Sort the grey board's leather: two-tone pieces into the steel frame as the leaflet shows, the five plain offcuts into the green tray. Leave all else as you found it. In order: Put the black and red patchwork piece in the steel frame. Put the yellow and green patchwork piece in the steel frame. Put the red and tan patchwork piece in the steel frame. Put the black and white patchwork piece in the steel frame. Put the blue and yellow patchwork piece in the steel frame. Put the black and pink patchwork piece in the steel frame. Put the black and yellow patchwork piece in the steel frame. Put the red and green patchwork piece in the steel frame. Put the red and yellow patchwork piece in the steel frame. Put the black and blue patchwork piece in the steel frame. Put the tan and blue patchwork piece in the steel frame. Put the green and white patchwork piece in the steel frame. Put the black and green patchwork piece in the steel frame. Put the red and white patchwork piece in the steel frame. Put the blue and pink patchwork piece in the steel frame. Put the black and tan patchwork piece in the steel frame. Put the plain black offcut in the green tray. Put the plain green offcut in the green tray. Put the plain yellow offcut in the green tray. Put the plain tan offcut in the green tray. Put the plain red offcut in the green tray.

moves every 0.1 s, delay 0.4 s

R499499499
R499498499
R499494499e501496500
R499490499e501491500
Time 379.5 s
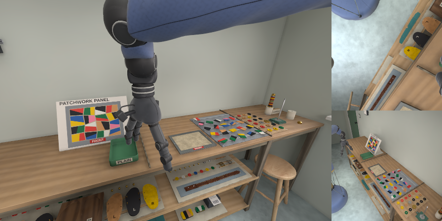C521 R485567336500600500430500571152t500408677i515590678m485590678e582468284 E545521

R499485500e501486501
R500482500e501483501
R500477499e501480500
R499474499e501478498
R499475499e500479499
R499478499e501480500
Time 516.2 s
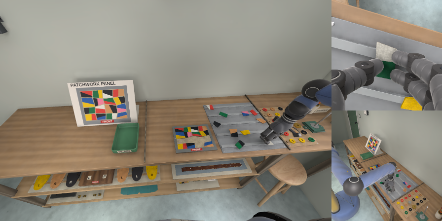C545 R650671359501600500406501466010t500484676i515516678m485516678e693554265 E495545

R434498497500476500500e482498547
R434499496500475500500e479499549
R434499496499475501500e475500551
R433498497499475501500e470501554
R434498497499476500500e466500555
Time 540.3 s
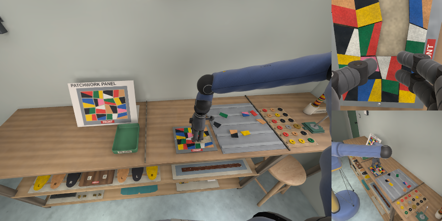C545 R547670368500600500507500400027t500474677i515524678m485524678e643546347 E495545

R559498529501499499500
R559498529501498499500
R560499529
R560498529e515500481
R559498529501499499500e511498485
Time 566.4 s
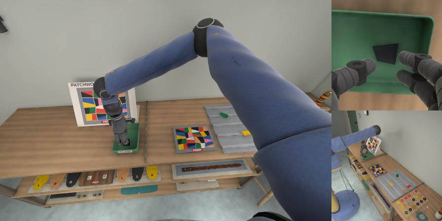C545 R439666360500600500507500400030t500473676i515526678m485526678e537535375 E495545

R562499520499508500500t500505499i500496499m500496499e562496499
R562499520500508500500t500507497i500494498m500494498e562498496
R560499519500507499500t500501500i500499500m500499500e560500494
R560499519500507499500t500497501i500502501m500502501e558500491
R561499521500507499500e558499488
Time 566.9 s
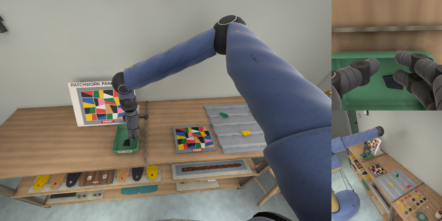C545 R460665367500600500499500400020t500479676i515521678m485521677e557534376 E495545

R561499520500507500500m500502501e556499485
R562499520500508500500e556498482
R562498520500508499500e555498480
R561499520500507499500e551501479
R561498520500507499500e548502478
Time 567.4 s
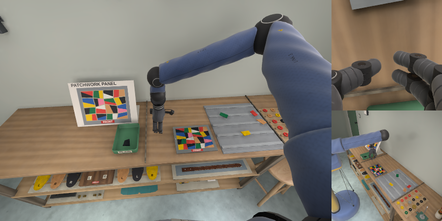C545 R493666378500600500485500401017t500479676i515519678m485519678e591532371 E495545

R561498520501508499500e547501476
R561499519501508499500e542501476
R561499519500507499500e541502475
R560498520500507500500e537502475
R561499520500508500500e535503475
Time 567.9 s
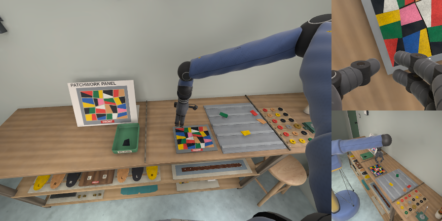C545 R528665390499600500471499404019t500479676i515520678m485520678e620531360 E495545

R562498521501508499500e530504477
R562498520501507499500e528503477
R562498519500507499500
R560499519500507499500
R558501519501507499500
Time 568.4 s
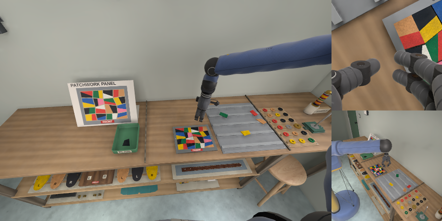C545 R561666401499600500457499410019t500479676i515520678m485520678e642531346 E495545

R553503517501507499500e513506488
R539504513501505499500e506502494
R523503508501503499500e503505498
R509501503e501505500
hold
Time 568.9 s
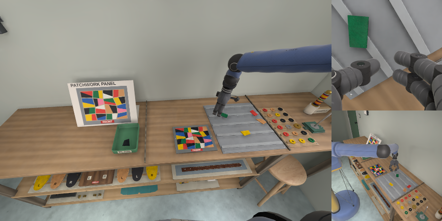C545 R595666412499600500445499416019t500479676i515520678m485520678e655534334 E495545

hold
hold
R500504499500500500500
R500510499
R500514499
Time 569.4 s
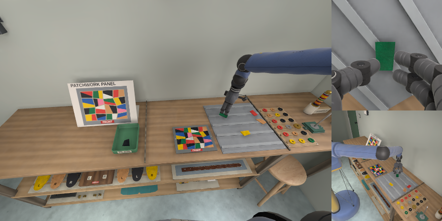C545 R607668417500600500441500419019t500479676i515520678m485520678e658535332 E495545

R499513500
R499509499
R499505498
hold
R499499499
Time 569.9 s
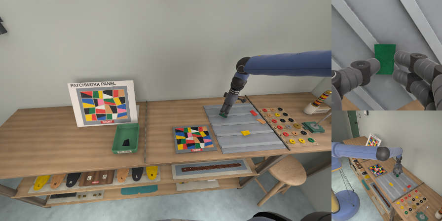C545 R608673417500600500441500419019t500479676i515520678m485520678e657537333 E495545

Rt500503500i500496500m500496500
Rt500504500i500495500m500495500
hold
Rt500504500i500495500m500495500
Rt500499500i500495500m500495500
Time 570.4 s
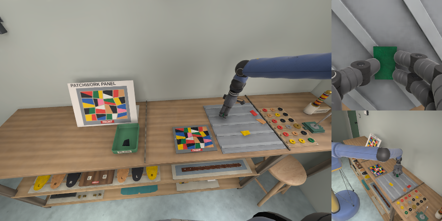C545 R608676417500600500441500419019t500479676i515520678m485520678e657539333 E495545

Ri500495500m500499500
Rt500503499i500498499m500498499
Rt500508498i500496498m500496498
Rt500511496i500493497m500493497
Rt500511496
Rt500511496
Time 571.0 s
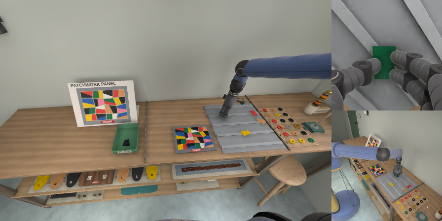C545 R608676417500600500441500419012t500480677i515514679m485515679e657539333 E495545

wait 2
R499492499
R498485498
R491481496500499500500
R481481494500497500500e495492504
R464480491500496500500e488488510
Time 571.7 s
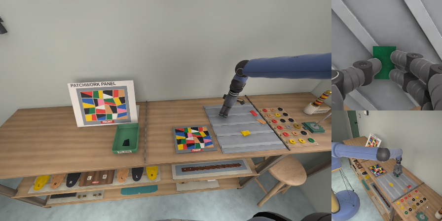C545 R608676417500600500441500419012t500481677i515515678m485515678e657539333 E495545

R449481487500494500500
R440488484499493499500
R438496483499493500500
R437500482499493500500e473499524
R438499483500493500500e471497524
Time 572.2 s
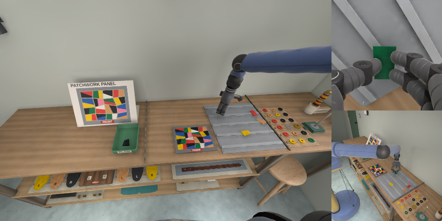C545 R596666414500600501445500416012t500481677i515515678m485515678e655533334 E495545

R436498483500492501500e468499525
R437499482499492501500e466501525
R437499482500493500500e464502525
R436498482500493500500e461503525
R437498483500493501500e458503524
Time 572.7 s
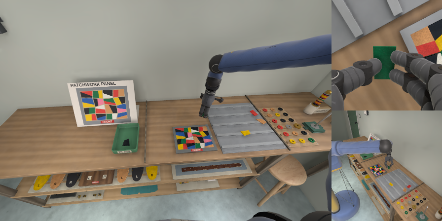C545 R562664405501600501457501410011t500481677i515515678m485515678e642531345 E495545

R437499483500493501500e456503523
R438499483500492501500e453504522
R436498482500492500500e451503521
R437498483500493500500e449505519
R437499483499493501500e450503516
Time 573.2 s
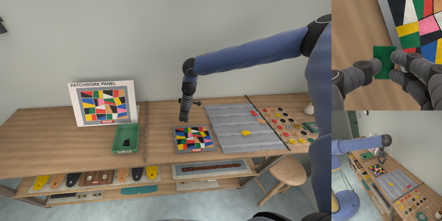C545 R525664395501600500471501404011t500481677i515515678m485515678e616530362 E495545

R437499483500493501500
R437499482500493501500
R438499482500493500500
R436498483500492500500e443505508
R437498483500492501500e442501504
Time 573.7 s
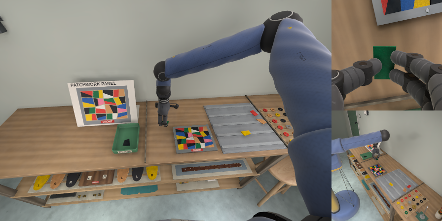C545 R494664387500600500484500401011t500481677i515515678m485515678e593530370 E495545

R438499483500493501500
R440499483501493500500
R445499485501493500500
R459499488500495501500
R475499492
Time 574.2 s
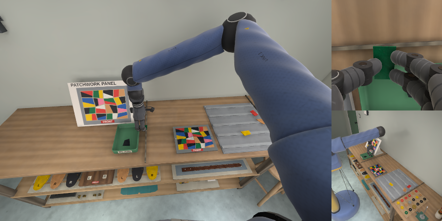C545 R460664378500600500498500400011t500481677i515515678m485515678e561532375 E495545

R489499496500499501500
hold
hold
hold
R499505499
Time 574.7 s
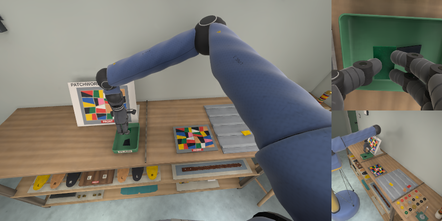C545 R438664373500600500507500400011t500481677i515515679m485515678e538534374 E495545

R499512500
R499518500e493511500
R500521499
R500520498501500500500
R500516499
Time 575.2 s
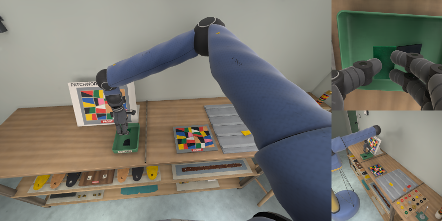C545 R438666373500600500507500400011t500481677i515515679m485515678e537535375 E495545

R499510499
R499505499
R499502499t500508497i500495498m500495498
Rt500502499i500500499m500500499
Rt500499500i500504500m500504500
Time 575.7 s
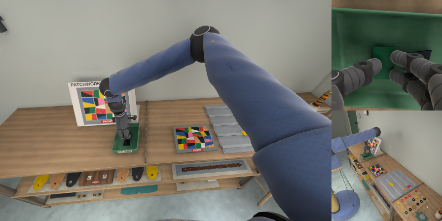C545 R438676373500600500507500400011t500481677i515515679m485515678e535541375 E495545

Rt500498500i500504500m500504500
Ri500504500m500504500
Ri500502500m500502500
hold
hold
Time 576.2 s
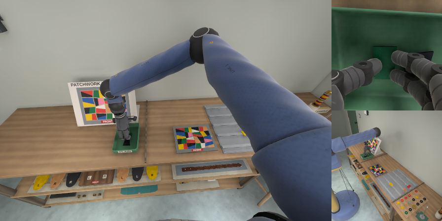C545 R438677373500600500507500400013t500481677i515517678m485517678e535542375 E495545

R500491499
R500483499
R500480499
R500481499
R499480499
R500482499
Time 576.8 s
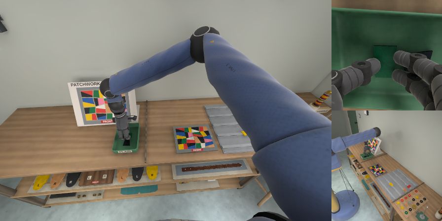C545 R438675373500600500507500400018t500479677i515519678m485519678e535542375 E495545

R507489499
R518495499
R537499500500499500500e533495503
R552499501500498500500e548494503
R562499500499498500500e556494501
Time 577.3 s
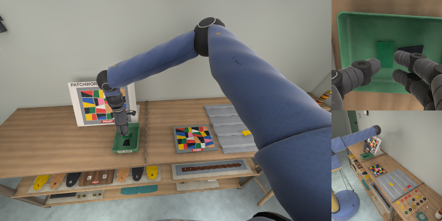C545 R439665373500600501507501400018t500479677i515519678m485519678e537535375 E495545

R564499500499498499500
R565499500500498499500
R565499500500498500500
R565499500500498500500e563495489
R565499501500498499500e559493486
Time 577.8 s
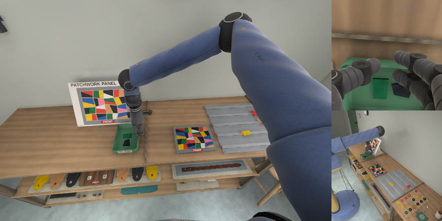C545 R464665373500600500510500400018t500479677i515519678m485519678e558532375 E495545

R565499500499498499500e560497483
R565499500499498499500e563497479
R565498501500498499500e561498476
R565499500500498499500e560499473
R564499500500498499500e558499470
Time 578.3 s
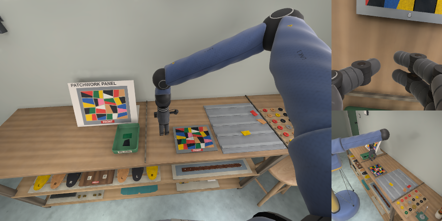C545 R500665373499600501514501401018t500479677i515519678m485519678e592529370 E495545

R565499501500498499500e558499466
R565499500500498499500e557503463
R565498500500498499500e553502461
R566499500500498499500e551503458
R564498501500498499500e548505457
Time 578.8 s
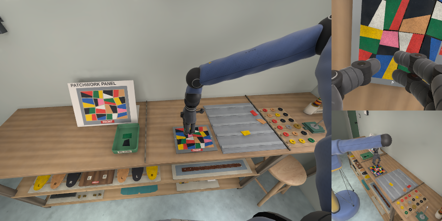C545 R536665374499600500518501402018t500479677i515519678m485519678e626527356 E495545

R565498501500498499500e544507456
R564499500e541507455
R565499500500498499500e538508454
R564498500500498499500e534509455
R564498501500498499500e532514455
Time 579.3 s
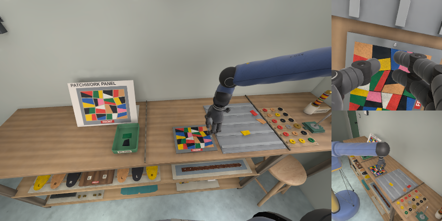C545 R572665375499600500522500402018t500479677i515519678m485519678e655528333 E495545

R562499501e530528456
R560501501501498499500e527530456
R557503500e519521464
R543503500500499498500
R527503500
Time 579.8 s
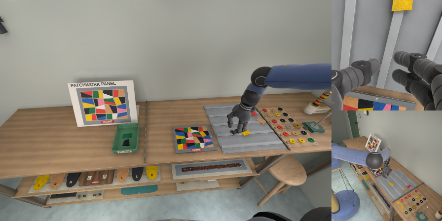C545 R608665376499600500525500403018t500479677i515519678m485519678e675533308 E495545

R511502500
hold
R499498499
hold
hold
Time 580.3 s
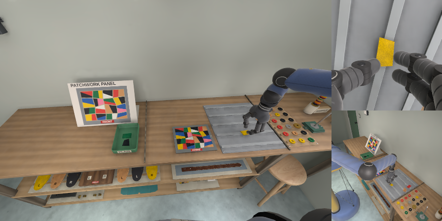C545 R631668376500600500527500404018t500479677i515519678m485519678e685543291 E495545

hold
hold
R498498500
hold
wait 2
R500504499t500501500i500499500m500499500
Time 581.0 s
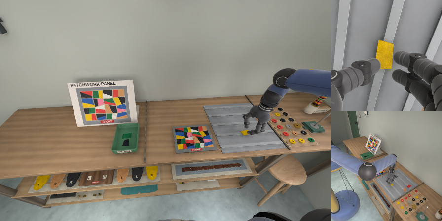C545 R631668376500600500527500404018t500479677i515519678m485519678e685543291 E495545

R500510500
R500513500500499500500
R499513500
R499510499e501509500
R499505498e501510499
R499501499
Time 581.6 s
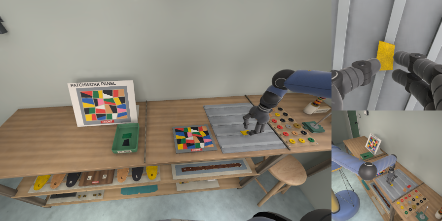C545 R631670376500600500527500404017t500480677i515519678m485519678e685543292 E495545

R499499500
hold
Rt500504500i500496500m500496500
Rt500505500i500495500m500495500
Rt500505500i500495500m500495500
